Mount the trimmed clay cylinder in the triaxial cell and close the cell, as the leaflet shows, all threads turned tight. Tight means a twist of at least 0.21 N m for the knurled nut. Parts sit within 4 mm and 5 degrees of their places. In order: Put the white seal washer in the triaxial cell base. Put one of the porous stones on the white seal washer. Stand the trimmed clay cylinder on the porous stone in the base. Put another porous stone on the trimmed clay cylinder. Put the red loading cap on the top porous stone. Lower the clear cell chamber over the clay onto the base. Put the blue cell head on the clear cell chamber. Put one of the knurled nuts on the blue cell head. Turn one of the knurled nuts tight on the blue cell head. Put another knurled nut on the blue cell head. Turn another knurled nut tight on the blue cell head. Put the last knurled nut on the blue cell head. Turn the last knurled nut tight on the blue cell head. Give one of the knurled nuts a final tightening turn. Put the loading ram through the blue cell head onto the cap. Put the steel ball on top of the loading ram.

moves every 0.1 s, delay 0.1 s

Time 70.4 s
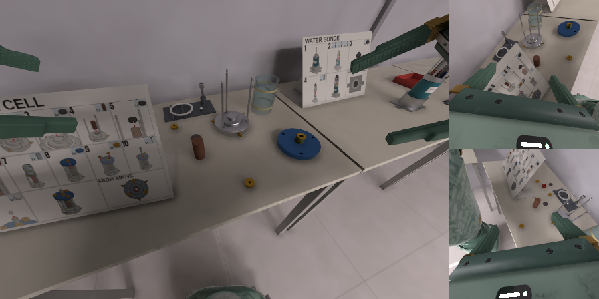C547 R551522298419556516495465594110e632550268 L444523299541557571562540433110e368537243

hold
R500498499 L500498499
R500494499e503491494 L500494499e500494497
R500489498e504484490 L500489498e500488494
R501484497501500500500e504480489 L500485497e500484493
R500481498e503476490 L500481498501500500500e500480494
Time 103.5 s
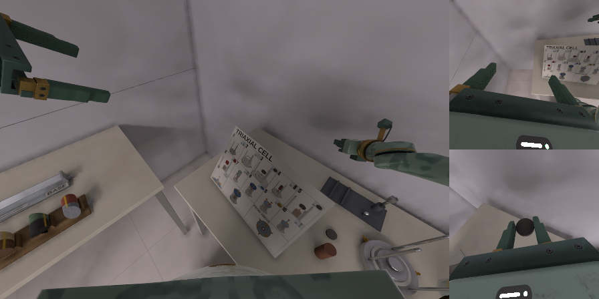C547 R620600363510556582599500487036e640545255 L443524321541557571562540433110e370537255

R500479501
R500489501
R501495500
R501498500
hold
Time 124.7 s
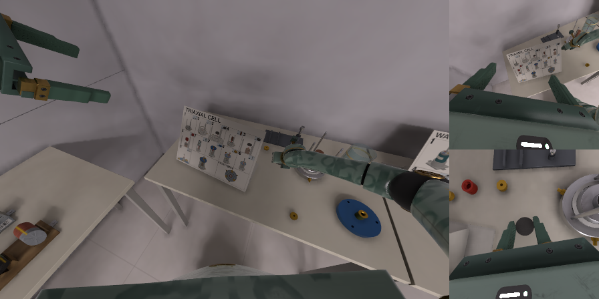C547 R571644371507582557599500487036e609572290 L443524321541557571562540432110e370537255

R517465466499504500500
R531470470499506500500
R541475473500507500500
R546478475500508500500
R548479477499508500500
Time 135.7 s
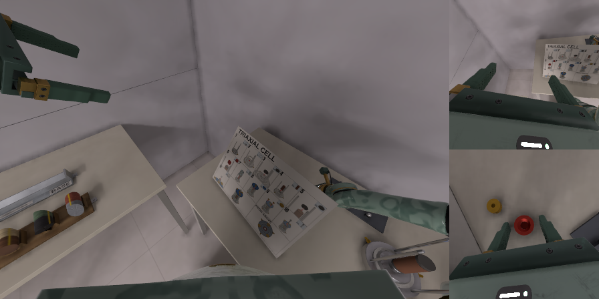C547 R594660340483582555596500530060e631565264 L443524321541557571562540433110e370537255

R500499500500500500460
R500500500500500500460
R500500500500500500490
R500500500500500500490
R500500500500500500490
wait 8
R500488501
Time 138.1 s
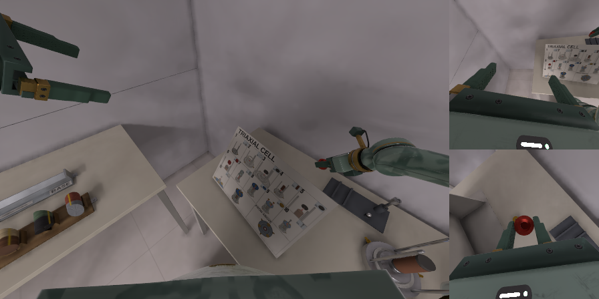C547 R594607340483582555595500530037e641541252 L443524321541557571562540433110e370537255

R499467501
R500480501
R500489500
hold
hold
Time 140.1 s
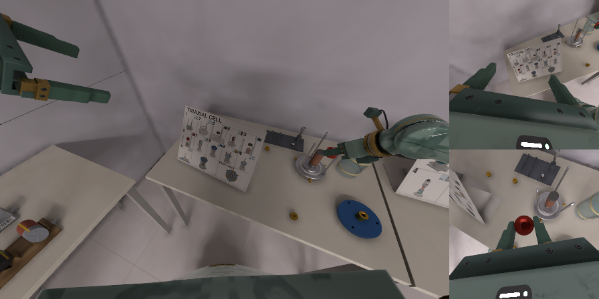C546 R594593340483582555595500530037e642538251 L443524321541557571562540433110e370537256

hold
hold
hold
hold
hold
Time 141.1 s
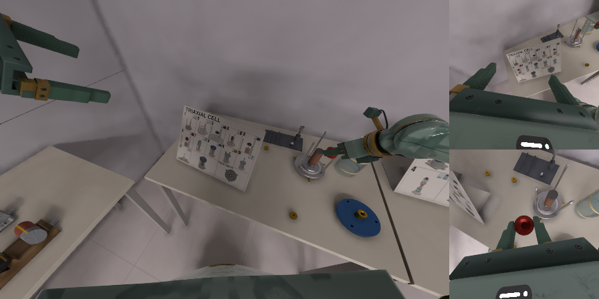C547 R594593340483582555595500530037e641538249 L443524321541557571562540433110e370537255

R520527516500534500500
R519541507500540499500
R519540516501531499500
R519533531501518499500
R515524532
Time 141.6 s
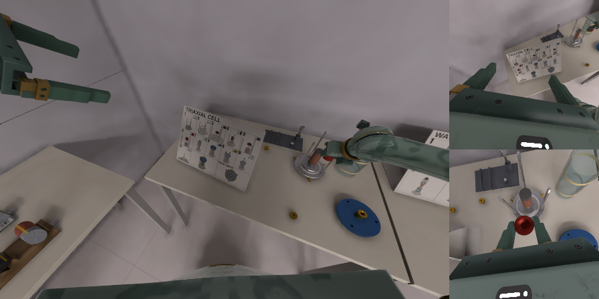C547 R604609350514582555597501475037e638546262 L443524321541557571562540433110e370537255

R510515525501502499500
R505508515
R502503507
R501501503
hold
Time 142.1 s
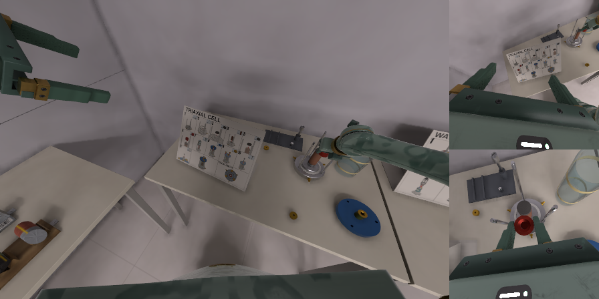C547 R609617361519582555595500468037e633552270 L443524321541557571562540433110e370537255

hold
hold
hold
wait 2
R504503509
R508506518
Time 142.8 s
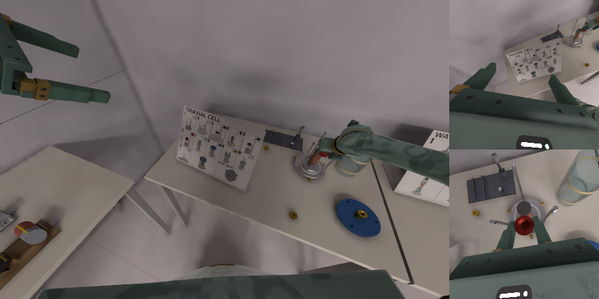C547 R609617362519582555595500468037e633552270 L443524321541557571562540433110e370537255

R509507522
R509508521
R506508514
R502507506
R501506501500500500500
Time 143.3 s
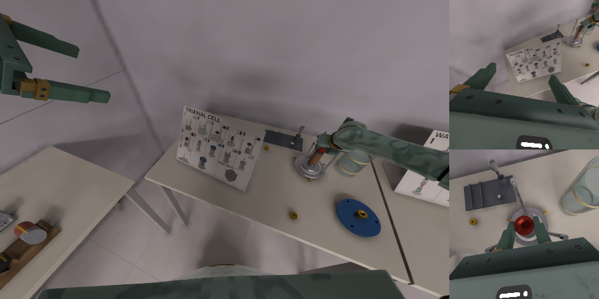C547 R613622372518582554595500468037e628556277 L443524321541557571562540433110e370537254

R500505500
hold
hold
hold
hold
R501500500500500500513
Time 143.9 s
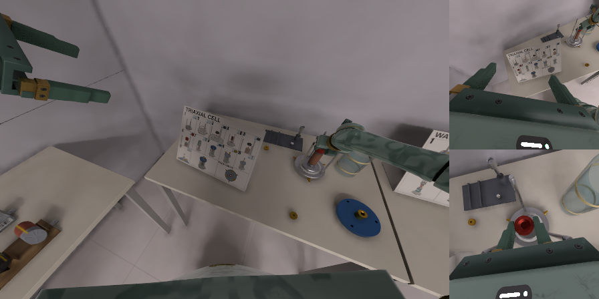C547 R613624372518582554595500468037e627557277 L443524321541557571562540433110e370537255

hold
hold
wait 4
R498493495
R496484490
R494475484
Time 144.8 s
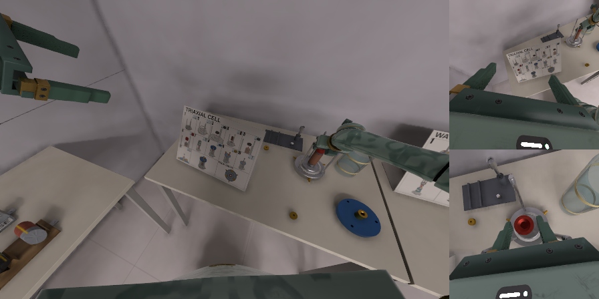C547 R613623372518582554595500468050e628556277 L443524321541557571562540433110e370537254

R493469479
R494465477
R500465479500502500500
R521473490500505500500
R542483501499508501500
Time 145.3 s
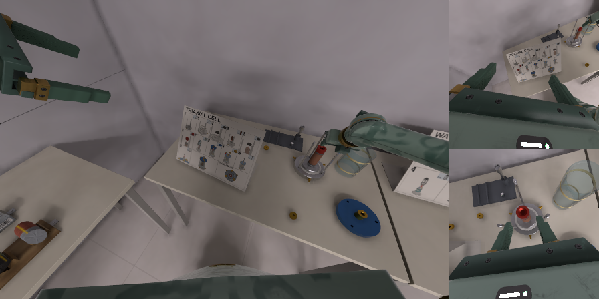C547 R611606361519582555594500467050e635548268 L443524321541557571562540433110e370537255

R553492506499510501500
R556497507500512500500
R555503507500512499500e499497503
R552510507500511499540
R544522506501509499540
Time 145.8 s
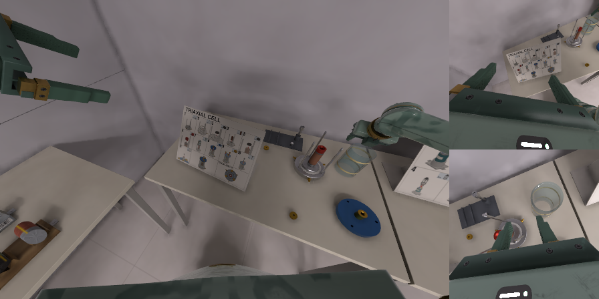C547 R638602364529582549586500450050e636545266 L443524321541557571562540433110e370537255

R534533504501506499540
R525530502500504499520
R516522501500503500500
R508513501
R504507500
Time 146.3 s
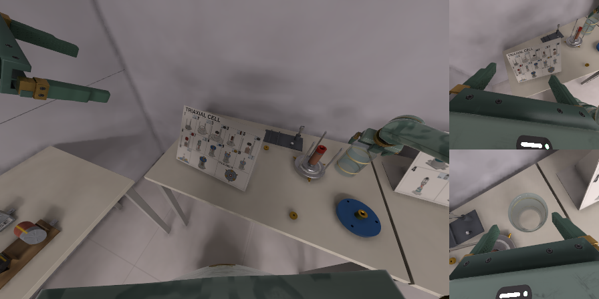C547 R655615366534582546580500440109e632550272 L443524321541557571562540433110e369537255

hold
hold
hold
hold
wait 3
R505505503
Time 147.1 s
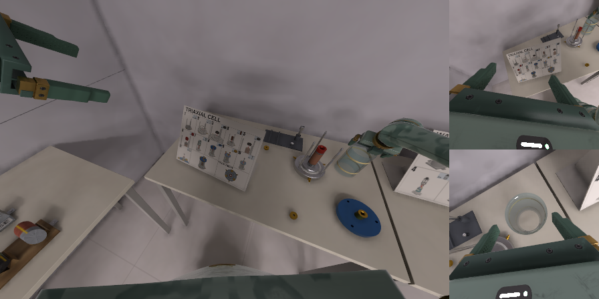C547 R657618367534582546580500440109e632551272 L443524321541557571562540433110e370537255

R510510506
R510513508
R507514508
R505513507
R505510505
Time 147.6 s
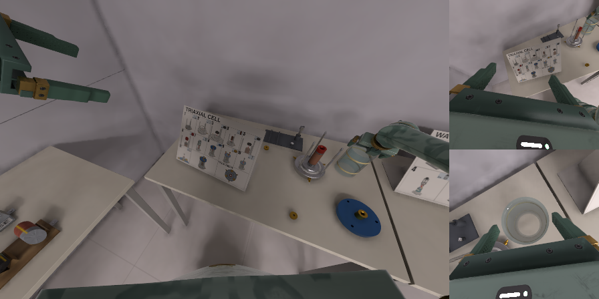C547 R661623370534582546580500440109e628555277 L443524321541557571562540433110e370537255

R504507503
R502504502
hold
hold
R500499500500500499460
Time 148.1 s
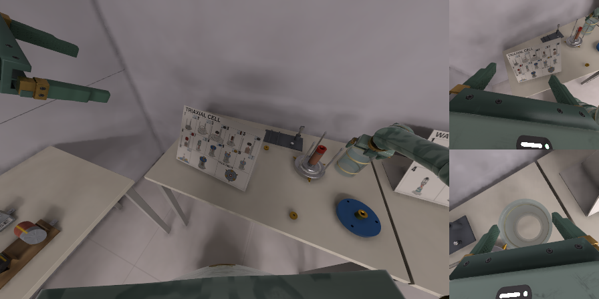C547 R662627372534582546580500440109e624558281 L443524321541557571562540433110e370537255

R500499500500500499460
R500500500500500500460
R500500500500501500490
R500500500500500500490
R500500499500500500490
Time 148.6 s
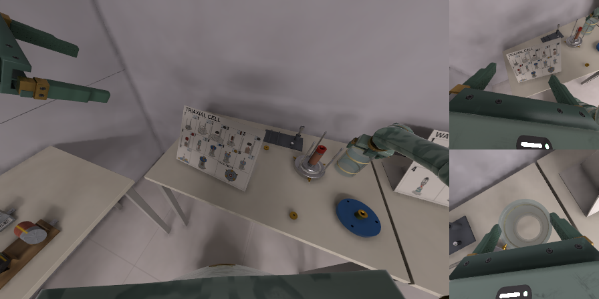C547 R662627372535582545579500439102e624558281 L443524321541557571562540433110e370537255

hold
hold
hold
hold
R500487500
R499473500
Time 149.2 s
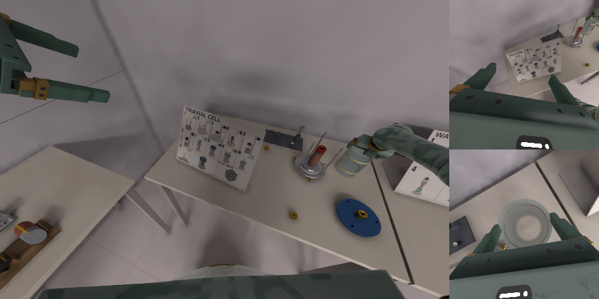C547 R662627372535582545579500439102e624558281 L443524321541557571562540433110e370537255

R495460500501502500500
R491451500501503500500
R489447501501504500500
R488447501501504500500
R488447501501504500500
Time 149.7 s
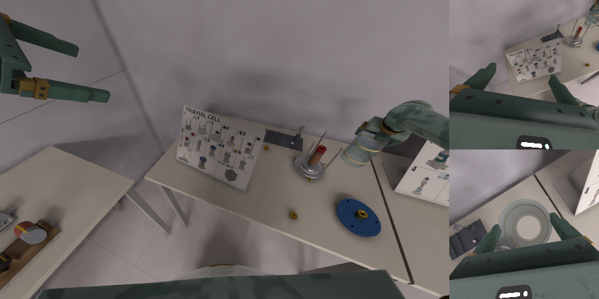C547 R659606372537582544577499436102e630549277 L443524321541557571562540433110e370537255

R489447501501504500500
R488447501501504501500
R487448501501505500500e498483507
R482453502501508500500e495483510
R476462501501511500500
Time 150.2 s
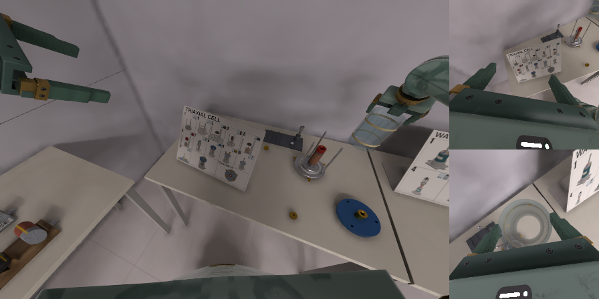C547 R652576372541582540570500429102e631541277 L443524321541557571562540433110e369537255

R470477501500514500500
R467490501500517500500
R465497501501518499500
R464499500501518499500
R462500500500518500500
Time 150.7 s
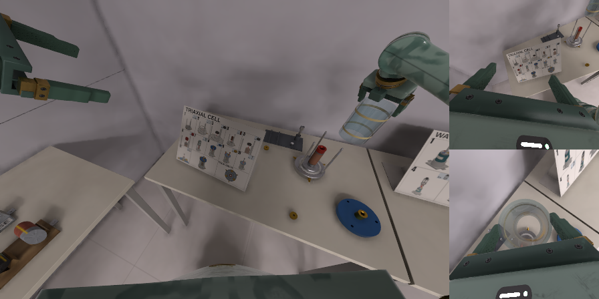C547 R637568372550582528549500413102e624537286 L443524321541557571562540433110e370537255

R461501500500517500500
R464502500501514500500
R471503500501511500500
R481502500500507500500
R490501500500503500500
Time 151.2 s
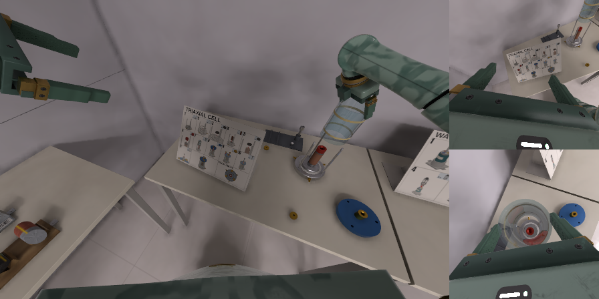C547 R617570371556582512521500402102e613536297 L443524321541557571562540433110e370537255

R496499499
hold
hold
hold
R499499500
hold
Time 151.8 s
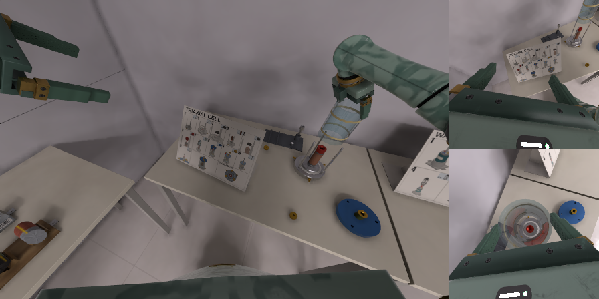C547 R615570371556582511520500402102e611535298 L443524321541557571562540433110e370537255

hold
hold
hold
R500498499
R500498498
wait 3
R498509499
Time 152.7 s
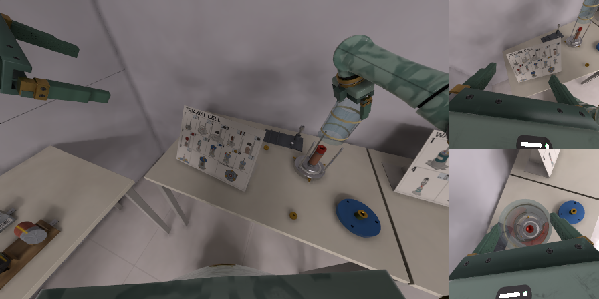C547 R615570371556582511520500402102e612535298 L443524321541557571562540433110e370537255

R497521498499500501500
R498532498
R499541498
R500545498
R500545499e498517499
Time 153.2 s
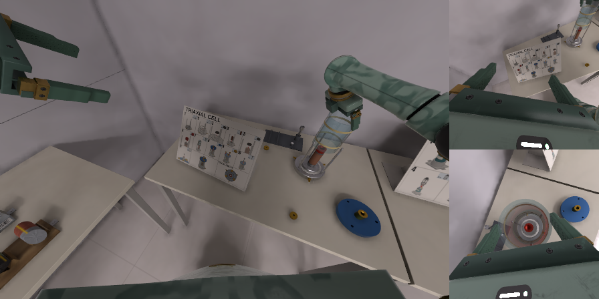C547 R614585371555583510519499402102e612542298 L443524321541557571562540433110e370537254

R499545499e496516500
R499543499
R499538499
R499530499
R500520499
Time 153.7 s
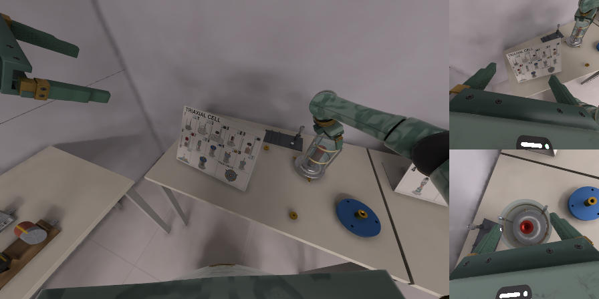C547 R614609371555583510519499402102e609552298 L443524321541557571562540433110e370537254

R499513499
R499510499
R500509499
R500507499
R500505499
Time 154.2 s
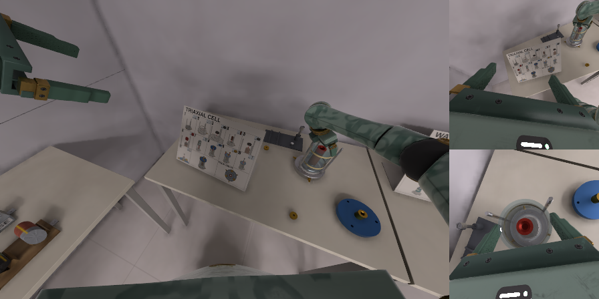C547 R614618371555583510519499402102e607556298 L443524321541557571562540433110e370537255

R500502499
R500500499
hold
hold
R500500499499500500510
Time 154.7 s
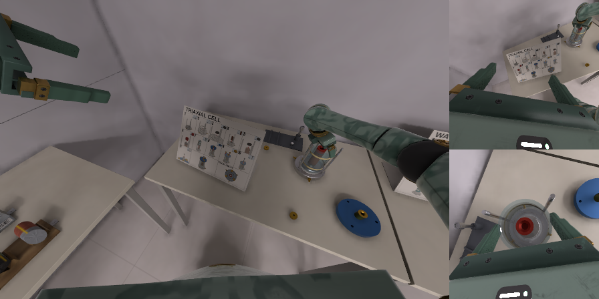C547 R614620371555583511519500402102e607557298 L443524321541557571562540433110e370537254

hold
R500500499500500500500
hold
hold
hold
R494491499
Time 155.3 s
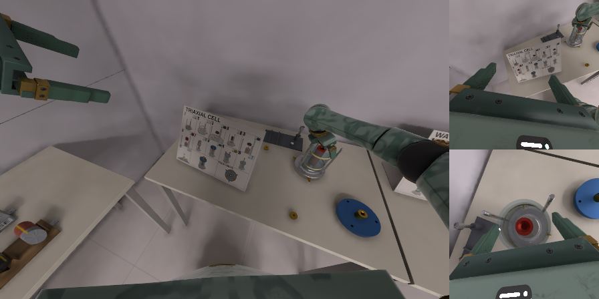C547 R614620371555583510519500402110e607557298 L443524321541557571562540433110e370537255

R488482498
R482472497
R479466494500500500500
R484467486500497500500
R493472476500494500500
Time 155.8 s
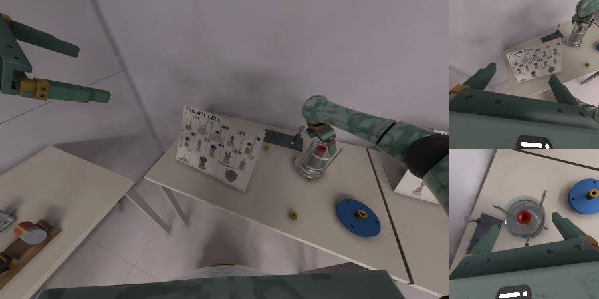C547 R608611370555583511520500402110e609553298 L443524321541557571562540433110e370537255

R509486463499490500500
R523500453499486501460
R527510450499483501460
R526515451499481500460
R525519452499479500482
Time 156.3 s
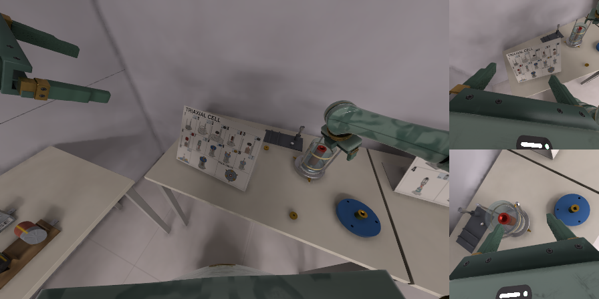C547 R612603352552583522538501408089e629548279 L443524321541557571562539432110e370537254

R525521452499479501500
R524523453500480501500
R523526454500481500500
R520532459500483500500
R518538464500486501500
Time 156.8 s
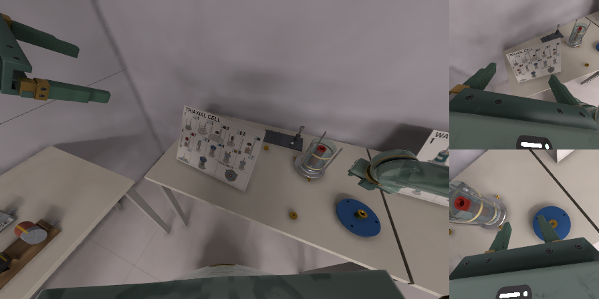C547 R627616324539583541573500432056e642539246 L443524321541557571562540432110e369537255

R517543467499490501500
R515543470499492500500
R511535476500493500500
R507525483500495501500
R504515490500497500500
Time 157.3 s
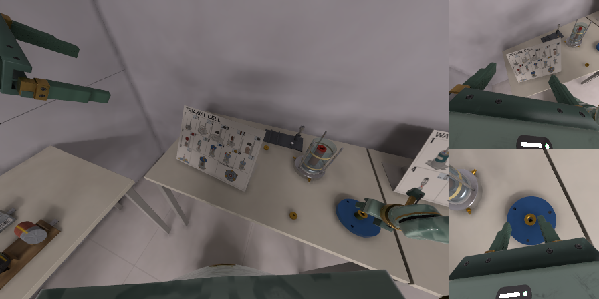C547 R636638307530583547585500447056e642537240 L443524321541557571562540432110e369537255

R502507495
R501502498
R501501499
hold
hold
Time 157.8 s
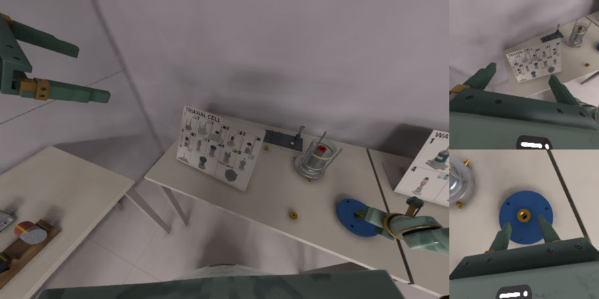C547 R637643304528583548586500450056e642538241 L443524321541557571562540433110e370537255

hold
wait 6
R501507503
R503514506
R504516508
R505515509
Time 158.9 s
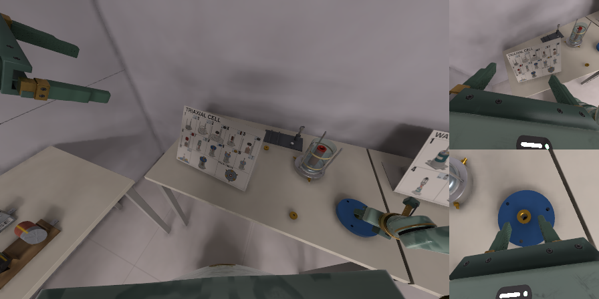C547 R638646305528583548586500450056e642541243 L443524321541557571562540433110e370537255

R505514508
R504511506
R503508504
R502504503
R500502501
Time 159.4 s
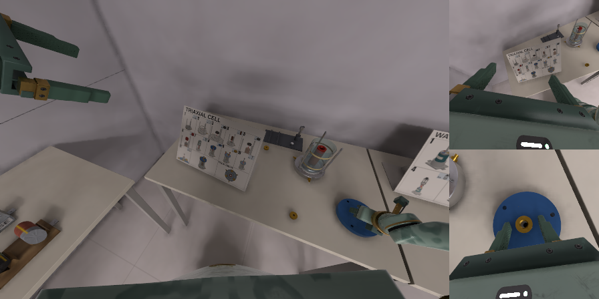C547 R640653309528583548586500450056e641546248 L443524321541557571562540433110e370537255

R500500500
hold
R500499500500500500460
R500500500500499500460
R500500499500500500460
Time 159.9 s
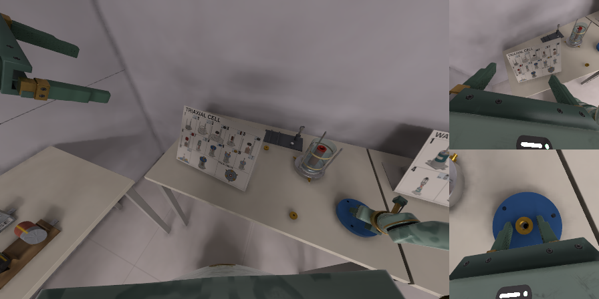C547 R640654310528583548586500450035e641547248 L443524321541557571562540433110e370537255

R500500499500500500490
R500500499500500500490
R500500499500500500490
hold
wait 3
R500487500
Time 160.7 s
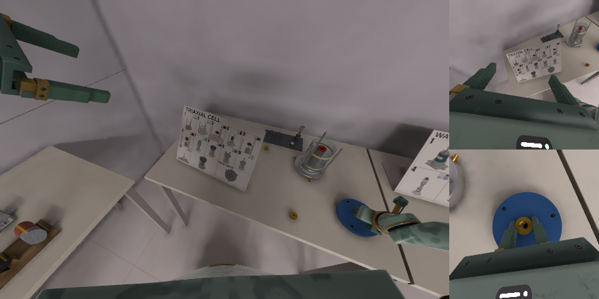C547 R640654310528583549586501450031e641546248 L443524321541557571562540433110e370537255

R499473501
R498458506501501499500
R496448508501502499500
R495444510501502500500e503479477
R496445512502503500500e500484477
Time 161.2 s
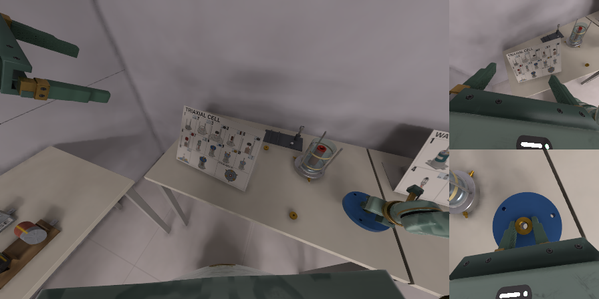C547 R639636311529584546585499448031e642538241 L443524321541557571562540433110e369537255

R496446513502503499500
R496445512502502499500
R495445512502502500500
R495446513502503500500
R493451520502506499500
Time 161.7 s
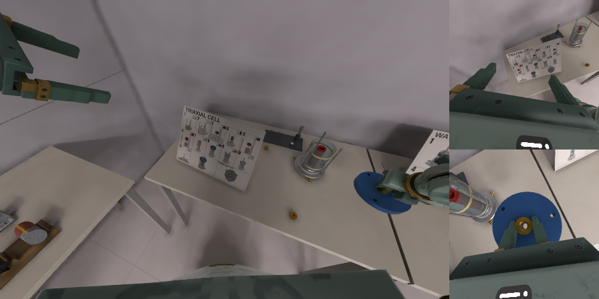C547 R637608317531584545583500444031e642530231 L443524321541557571562540433110e369537254

R490460527501510499500
R486476536501513499500
R483489543502516499500
R481496545502517499500
R480498544502515500500
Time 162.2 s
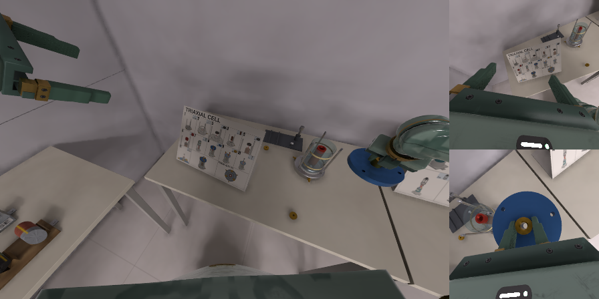C547 R631596331540584537569499428031e641537247 L443524321541557571562540433110e369537254

R483499536502511500500
R487499526502508499500e486510534
R492498516502505499500
R496496508
R498496502
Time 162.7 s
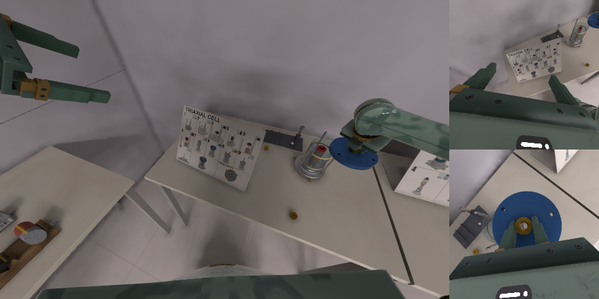C547 R623598348547583529553500415031e634546269 L443524321541557571562540433110e369537254

hold
hold
R499496500
hold
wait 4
R499496498
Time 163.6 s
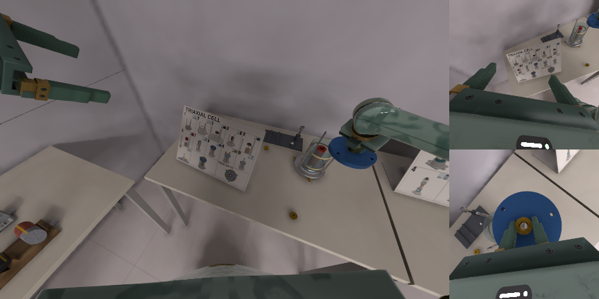C547 R623598349547583530553500415031e634547270 L443524321541557571562540433110e369537254

hold
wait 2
R494496511500501500500
R489497524500502500500
R486497533500502501500
R485497536500502501500
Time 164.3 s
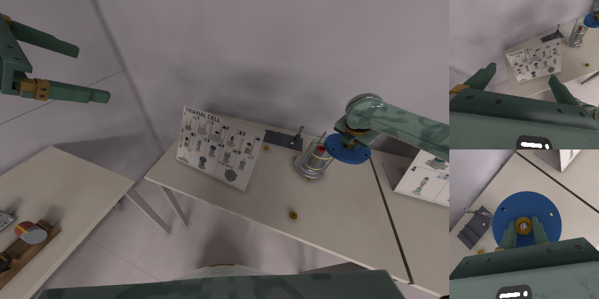C547 R620598356547584528551500414031e630548275 L443524321541557571562540433110e369537254

R485497534500502501500
R487497529500502501500
R491500518
R495504507
R498506501
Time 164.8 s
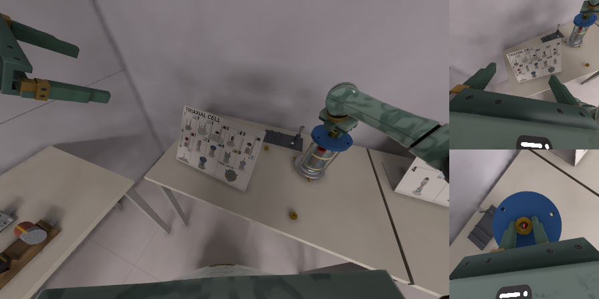C547 R615600371546585525549500413031e619551290 L443524321541557571562540433110e370537254

R499505499500500500500
R499504499
R499502499
hold
hold
